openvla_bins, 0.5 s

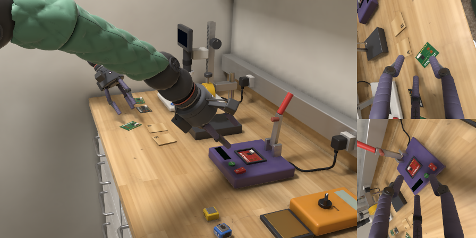R 110 33 907, 60 53 60, 6 71 -70, 58. L -169 -42 1266, 52 85 -7, -83 49 -28, 58. Camera 539, 0 -91 -41

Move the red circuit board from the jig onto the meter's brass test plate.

159 133 178 130 144 136 145 128 128 128 128 128 128 144
